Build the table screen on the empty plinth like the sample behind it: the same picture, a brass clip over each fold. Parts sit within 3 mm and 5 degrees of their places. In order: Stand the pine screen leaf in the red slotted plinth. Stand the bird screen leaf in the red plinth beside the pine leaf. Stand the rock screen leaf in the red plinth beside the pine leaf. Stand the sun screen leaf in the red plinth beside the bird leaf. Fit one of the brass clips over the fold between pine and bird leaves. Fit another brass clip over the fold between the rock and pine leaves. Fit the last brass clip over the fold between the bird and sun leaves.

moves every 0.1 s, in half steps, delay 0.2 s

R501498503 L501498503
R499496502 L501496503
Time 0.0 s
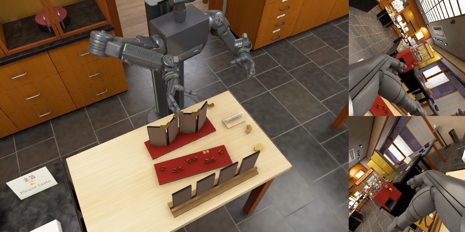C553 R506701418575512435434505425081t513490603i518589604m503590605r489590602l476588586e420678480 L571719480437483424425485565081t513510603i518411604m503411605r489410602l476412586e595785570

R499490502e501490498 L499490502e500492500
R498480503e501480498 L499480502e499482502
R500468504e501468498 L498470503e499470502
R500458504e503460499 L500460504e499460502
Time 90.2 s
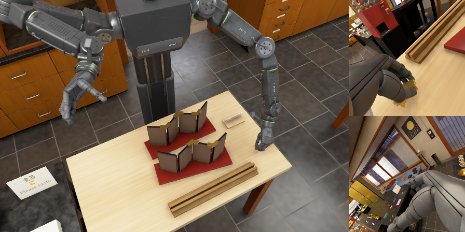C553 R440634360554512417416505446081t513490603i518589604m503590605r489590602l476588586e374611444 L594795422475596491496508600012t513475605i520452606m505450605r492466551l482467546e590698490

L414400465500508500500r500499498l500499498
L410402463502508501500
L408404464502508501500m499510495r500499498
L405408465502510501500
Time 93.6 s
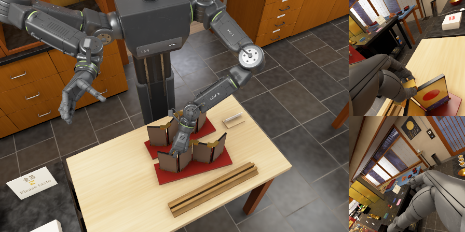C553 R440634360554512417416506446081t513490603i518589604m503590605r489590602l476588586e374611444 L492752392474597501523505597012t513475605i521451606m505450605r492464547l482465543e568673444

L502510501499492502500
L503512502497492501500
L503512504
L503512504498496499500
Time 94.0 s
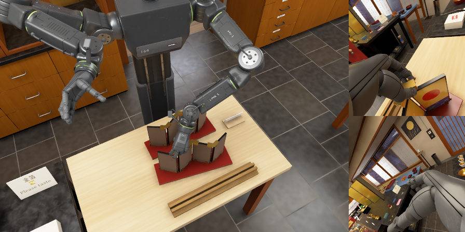C553 R440634360554512417416506446081t513490603i518589604m503590605r489590602l476588586e374611444 L492753392474596500519505598012t513475605i521451606m505450605r492464547l482465543e568675444

L501512503500498500500
L501510503t501487496i498507497m500504498
Lt500496499i499502499m500502499
L501502503t500501500i500499500m500499500
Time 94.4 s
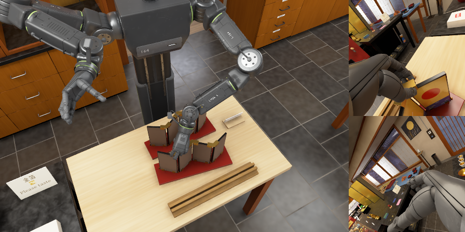C553 R440634360554512417416506446081t513490603i518589604m503590605r489590602l476588586e374611444 L492756392474597499517505598012t513475605i521451606m505450605r492464547l482465543e567678445

Lt500501500i500499500m500499500
Lt500502500i500498500m500498500
Lt500502500i500497500m500497500
Lt500505500i500493500m500494500r500501501l500501501
Lt500505500i500491500m500494500r500500503l500500502
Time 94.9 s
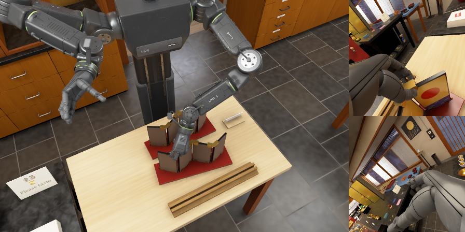C553 R440634360554512417416506446081t513490603i518589604m503590605r489590602l476588586e374611444 L492756392474597499517505598016t513477605i521449606m505448605r492464547l482465543e567679445

Lt500503500r500500504l500501503
Li499496500r500501503l501502504
Li499499500m500499501r500503504l501502504
Lr500502503l500500503
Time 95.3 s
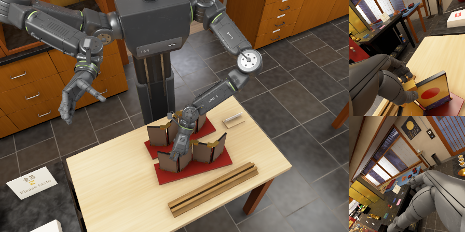C553 R440634360554512417416506446081t513490603i518589604m503590605r489590602l476588586e374611444 L492756392474597499517505598028t513482605i521440606m505442605r492464550l481465545e567679445

Lm500499500r500501504l500500502
Lr500500502
Ll500500501
Lr500500501l500500501
hold
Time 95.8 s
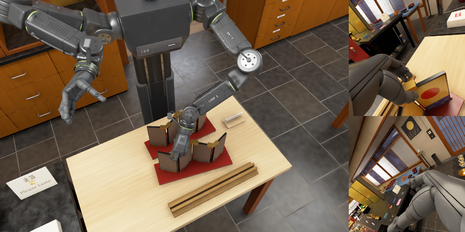C553 R440634360554512417416506446081t513490603i518589604m503590605r489590602l476588586e374611444 L492756392474597499517505598029t513482605i520440606m505440605r492467555l482467550e567679445

hold
L501486503
L503476504500498500500
L503468506498492495500
L505472512496484486500e493484492
L506480517494476478500e482494487
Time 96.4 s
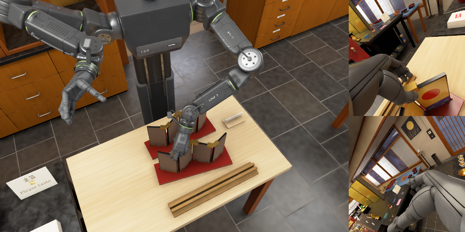C553 R440634360554512417416506446081t513490603i518589604m503590605r489590602l476588586e374611444 L492754392474597499516505599029t513482605i520440606m505440605r492467556l482467550e568678445

L506490522491468474500e472502484
L508498523490466474500
L508502523488466473500
L508510518489472478500
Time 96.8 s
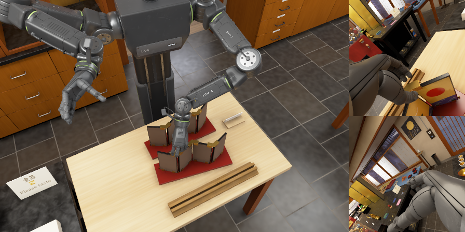C553 R440634360554512417416506446081t513490603i518589604m503590605r489590602l476588586e374611444 L494751395487599492502508600029t513482605i520440606m505440605r492467556l482467550e566676443

L506518515493480484500
L504524509
L502524505497496496500
L503522504
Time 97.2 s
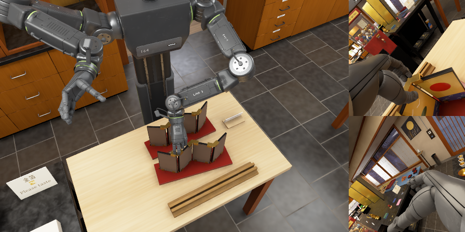C553 R440634360554512417416506446081t513490603i518589604m503590605r489590602l476588586e374611444 L495753397501599486487514598029t513482605i520440606m505440605r492467556l482467550e560680441

L503526504
L503528504
L503530504m501499502e491512500
L503526504i500501500
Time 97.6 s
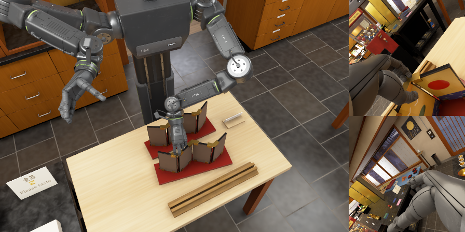C553 R440634360554512417416505446081t513490603i518589604m503590605r489590602l476588586e374611443 L495756397502599485487516598028t513482605i520440605m505441604r492467556l482467550e558683442

hold
Li500502500
hold
hold
L503510504
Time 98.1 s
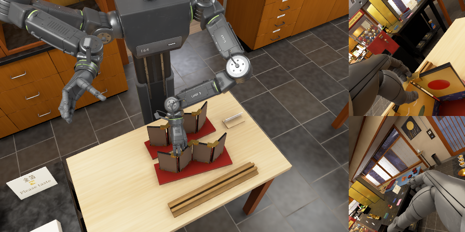C553 R440634360554512417416505446081t513490603i518589604m503590605r489590602l476588586e374611443 L495757397502598483487518598029t513482605i520439605m505440604r492467556l482467550e558683441

L503496504i500503500
L503476504
L502454505t500503500i500499500m500497502
L499432513499508502500t500508500i500491500m500491500e521456496
L497424526496516503500t500510500i500488500m500490499e528450500
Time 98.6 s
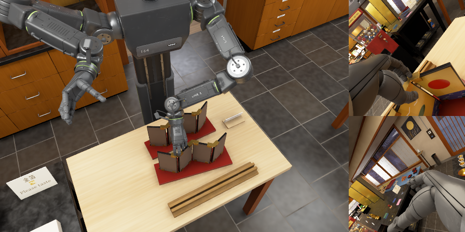C553 R440634359554512417416506446081t513490603i518589604m503590605r489590602l476588586e374611443 L495756397502599485487516598028t513482605i520441605m506440606r492467556l482467550e558683441

L495426536491526504500e536452506
L492434543488532505500e540456511
L491442548486538504500
L490446550485538503500
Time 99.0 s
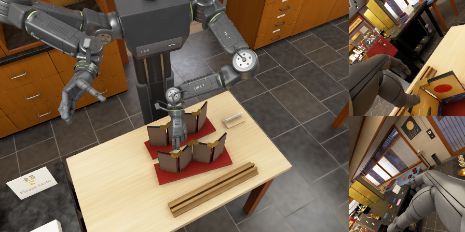C553 R440634360554512417416506446081t513490603i518589604m503590605r489590602l476588586e374611444 L495743400500598482494518598047t513490605i520431605m506431606r492467556l482467550e563675441

L490448550485538503500
L491452548485536503500
L494462540487528502500
L496472528491520500500
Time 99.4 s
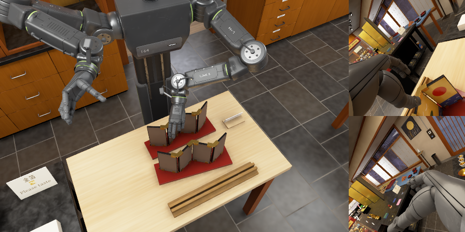C553 R440634360554512417416506446081t513490603i518589604m503590605r489590602l476588586e374611444 L492733408493596474516527595049t513492605i520430605m506429605r492467556l482467550e570669444

L497484517496512500500
Le502490501
hold
hold
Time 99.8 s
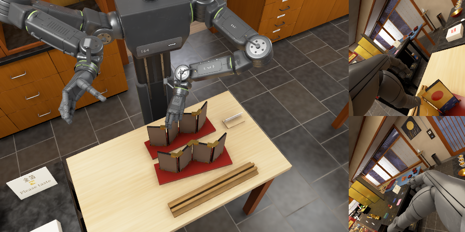C553 R440634360554512417416506446081t513490603i518589604m503590605r489590602l476588586e374611444 L491728413489595470529532590049t513492605i520430605m506429605r492467556l482467550e574666447

hold
hold
hold
hold
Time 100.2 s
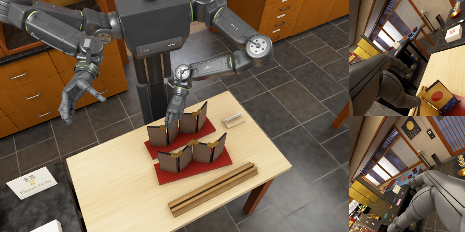C553 R440634360554512417416506446081t513490603i518589604m503590605r489590602l476588586e374611444 L491727413488595470530533590049t513492605i520430605m506429605r492467556l482467550e574665447

hold
hold
hold
hold
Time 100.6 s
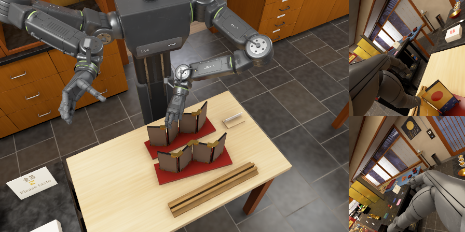C553 R440634360554512417416506446081t513490603i518589604m503590605r489590602l476588586e374611444 L491727413488595470530532590049t513492605i520430605m506429605r492467556l482467550e574665447

hold
hold
hold
hold
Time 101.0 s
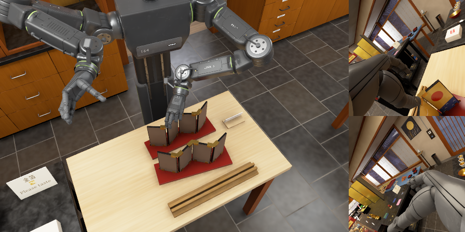C553 R440634360554512417416506446081t513490603i518589604m503590605r489590602l476588586e374611444 L491728413488595470530532590049t513492605i520430605m506429605r492467556l482467550e574665447

done
